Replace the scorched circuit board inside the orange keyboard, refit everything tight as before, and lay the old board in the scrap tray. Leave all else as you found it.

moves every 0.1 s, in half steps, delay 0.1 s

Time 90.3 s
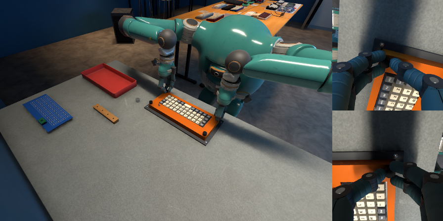C544 R503614409500600500541500591005t500489645i512511646m488511646e454563466 L555615365500600500476500403004t500511645i512489646m488489646e621549332

R504498500500382500500 L504498502500384500500e502486505
R504498502502382501500 L504500502501384498500
R502500501500410500500 L502500501501410498500
R500500500500458500500 L502500501500456500500
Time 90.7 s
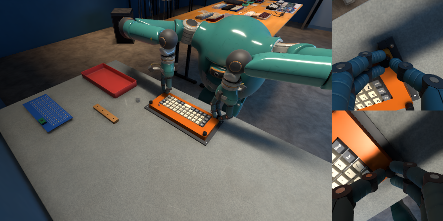C544 R503614409500600500458500591005t500489645i512511646m488511646e454564465 L556615365500600500558500418004t500511645i512489646m488489646e622547333

R500500500500490500500t500508497i500494498m500495498 L500500500t500492497i500506498m500506497
Rt500506498i500495499m500496499 Lt500493497i500505498m500505497
hold
R500500500500502500500t500503499i500497499m500498499 L500500500500502500500t500497499i500503499m500502499
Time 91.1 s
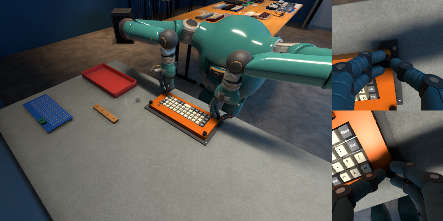C544 R504614409500600500449500586005t500489645i512511647m488511646e454565465 L556615365500600500566500425005t500511645i512489646m488489646e622547333

R500498500500508500500t500500499i500500499m500499500 L500498500500508500500t500499500i500501500m500500501
R498498499500534500500t500499500i500501500m500501500 L500496500500534500500t500501500i500499500m500499501
R498498499500576500500t500498500i500503500m500503500 L498496499500576500500t500503500i500497500m500498500e498502499
R497496501500606500500t500497500i500503500 L497498501500606500500t500504499i500496499m500496499
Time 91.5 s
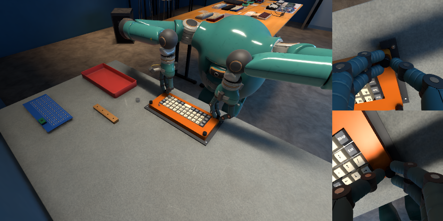C544 R503614409500600500476500597009t500487645i512512647m488513646e454564465 L556615365500600500542500409008t500513646i512487647m488487647e622547333

R497498501498616499500e499484506 L497500501500614500500
R497502501500614500500i500502500 L497500501500614500500t500502500i500499500e496506498
R499500502500616500500t500498500 L497500501500616500500t500502500m500499500
R498498504499616502500m500501500 L497500501500616500500m500500501
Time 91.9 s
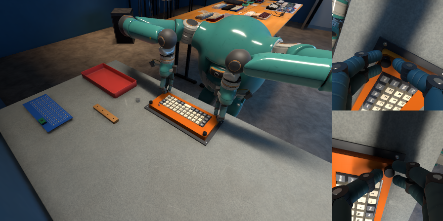C544 R503614409500600500559500581013t500485645i512515647m488514646e454561467 L555615365500600500457500410014t500516645i512484646m488484646e621549332

R498500504499616502500 L499502502500616500500i500499500
R499500502497614501500e501488507 L499500502500616500500i500499500e496508498
R499500502498614499500t500499500 L498500504500616500500
R500500504500616500500m500501500 L498500504502616501500e498506499
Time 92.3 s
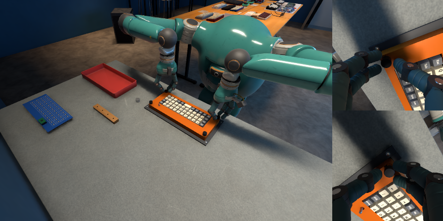C544 R503614410500600500600500507015t500483645i512515647m488515646e454559468 L555615366500600499403500475016t500517645i512484647m488484647e620552331

R501500503500616500500 L501500503502616501500
R504500502498616499500e503484504 L502498501500614500500
R503500504498616499500 L502500501500616500500
R501500503500616500500 L501500503500616500500
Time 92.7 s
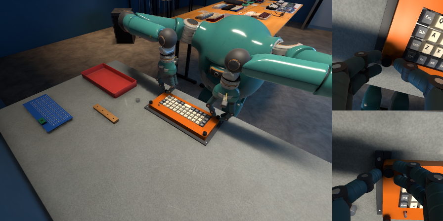C544 R503614410500600500576500435016t500483645i512515647m488516646e455557468 L555615366500600500413500549016t500517645i512484647m488484647e620553331

R502502501500616500500 L503500504500616500500e501506498
R504500500500616500500 L504500502500616500500
R504498500500616500500e502486501 L503500499500614500500
R503500499499616502500 L503502499500616500500e503506499
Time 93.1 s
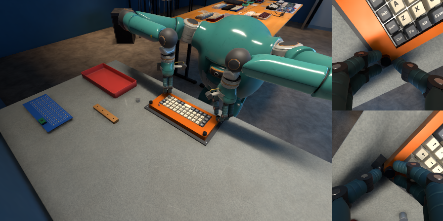C544 R504614411500600500487500401016t500483645i512515647m488516646e455554468 L556615367500600500493500600016t500517645i512484647m488484647e620556330

R501500498497616501500 L503500499502616501500
R502500496498614499500 L503498499502614501500
R502500496500616500500e504486497 L501500498500614500500
R502500496500616500500 L501502498500616500500e498508499
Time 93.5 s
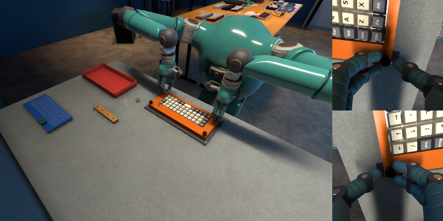C544 R504614410500600500415500447016t500483645i512515647m488516646e456552468 L556615366500600500573500569016t500517645i512484647m488484647e621559330

R501500498497614501500 L501500498500616500500
R501502498499614502500 L499500497500614500500
R499504497500616500500 L499504497500614500500e501508498
R499502497500588500500 L499504497500588500500
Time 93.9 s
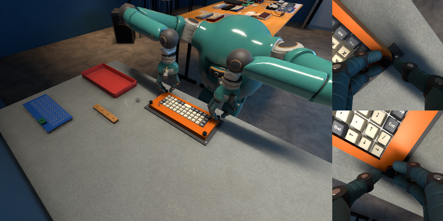C544 R504614410500600500405500531016t500483645i512515647m488516646e456550467 L556615366500600500599500488016t500517645i512484647m488484647e621561330

R500500500500542500500 L501502498500544500500
R500500500
hold
hold
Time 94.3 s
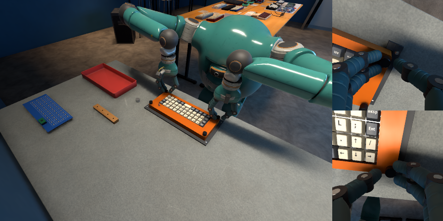C544 R504614410500600500412500548016t500483645i512515647m488516646e456550467 L556615366500600500595500469016t500517645i512484647m488484647e621561330

Rt500504500i500495500m500496500 Lt500496500i500505500m500505500
hold
Rt500504500i500495500 Lt500496500i500505500m500505500
Rt500504500i500500499m500496500 Lt500496500i500502500m500506500
Rt500504500i500501499m500501500 Lt500496501i500500499m500501500
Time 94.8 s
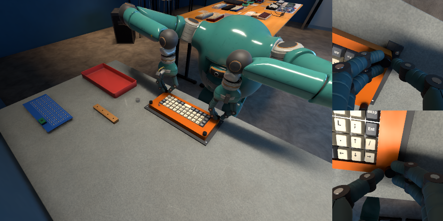C544 R504614410500600501412500548009t500487645i512513647m488513647e456550467 L556615366500600500595500470008t500513646i512487647m488489647e621561330

Rt500499500i500498499m500501500 Lt500497499i500504499m500503499
Rt500503499i500494499m500497499 Lt500494497i500507498m500506497
Rt500506497i500491498m500492498 Lt500494496i500508497
Rt500508496i500491497m500492497 Lt500493497i500508498m500508497
Rt500506497i500493497m500495498
R502500501500474500500 L502500501500474500500t500492497i500507498
R501500503500428500500t500506498e498502504 L501500503500426500500
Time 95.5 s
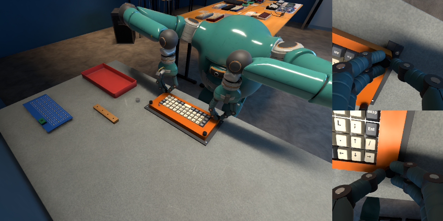C544 R504614410500600501411500545006t500489645i512511646m488512646e456550467 L556615366500600500596500472006t500512645i512489647m488490647e621561330

R501500503500396500500i500493498 L501500503500394500500i500507497
R501500503500384500500t500507498m500495499 L501500503498386499500t500491496m500508497e499486502
R501500503501382498500t500508497i500492497m500494498 L500500504498384499500t500490496i500508497
R499500502501384498500t500509496i500491497m500493498e498504504 L498500504500382500500i500509497m500509497
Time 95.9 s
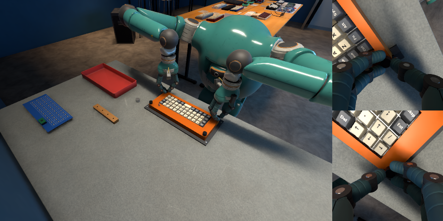C544 R504614410500600500405500470006t500489645i512511647m488512646e456552468 L556615366500600500588500547005t500512645i512489647m488490647e621559330

R499500502502384501500m500492497 L497500501500384500500t500490496
R499500502500384500500m500493497 L497500501500384500500
R497500501501384498500 L497500501500384500500e499490502
R497500501500382500500 L497500501500382500500
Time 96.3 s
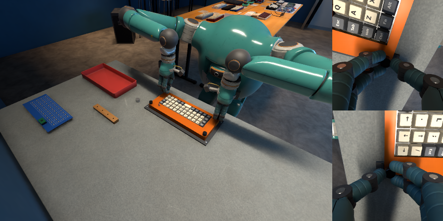C544 R503614411500600500463500407005t500489645i512510647m488511646e455554468 L556615367500600500519500598004t500512645i512489647m488491647e620557330

R498500499502384501500 L496500500500384500500e496488503
R498500499502384501500 L496500498500384500500
R498500499501382498500e501506498 L496500498500384500500
R499500497501382498500 L497500496498382499500
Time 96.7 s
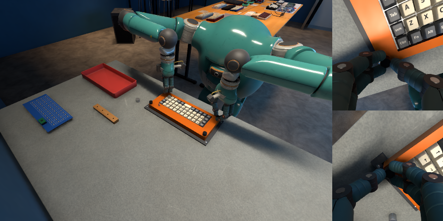C544 R503614411500600500548500412005t500489645i512510647m488511646e455556468 L555615367500600500436500577004t500512645i512490647m488491647e620555331

R499500497502384501500 L499500497498382499500e498486504
R499500497502382501500 L500500496500382500500
R499500497500384500500 L500500496500384500500
R500500496500382500500e499508497 L500500496498384499500
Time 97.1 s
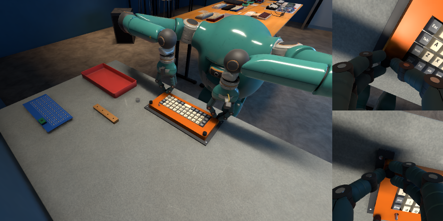C544 R502614410500600500598500482005t500489645i512510647m488511646e454559468 L555615366500600500400500499004t500512645i512490647m488491647e620553331

R502500496502384501500 L502500496498384499500
R502500496502382501500 L503500495500382500500e507486504
R502500496501384498500 L505500496500384500500
R504500497501384498500e500506496 L504500497498384499500
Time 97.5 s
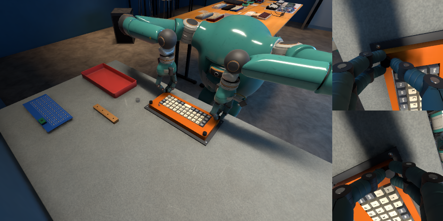C544 R502614410500600500583500556005t500489645i512510647m488511646e454561467 L555615366500600500429500430004t500512645i512490647m488491647e621551332

R504500497502384501500 L504500497498384499500
R505500498500384500500 L505500498500384500500
R504500500500382500500 L504500500500382500500e507486504
R504500500500384500500 L504500500498384499500
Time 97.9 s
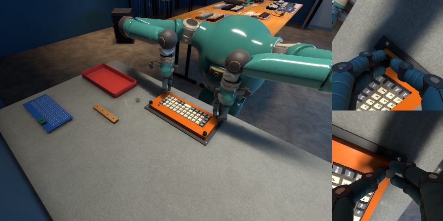C544 R503614409500600500510500600005t500489645i512510647m488511646e454563466 L555615365500600500509500400004t500511645i512489647m488491647e621549332

R504500500500410500500e501500498 L504500500498412499500
R503500499500456500500 L504500500500458500500
hold
hold
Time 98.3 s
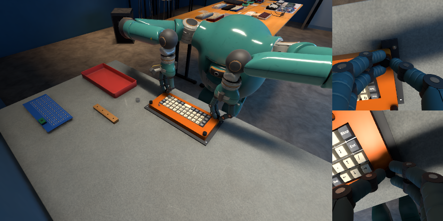C544 R504614409500600500448500586005t500489645i512510647m488511646e454564465 L556615365500600500566500425004t500511645i512489647m488491647e622546333

Rt500507497i500493497m500496499 L502500501t500492496i500507497m500506497
R500498500500506500500t500502499i500498499m500498500 L502500501500504500500t500497499i500502499m500502499
R500498500500518500500t500499500i500501500m500501500 L502498501500516500500t500501500i500499500m500499500
R500498500500556500500t500498500i500502500m500502500 L500496500501556498500t500502500i500498500m500498500
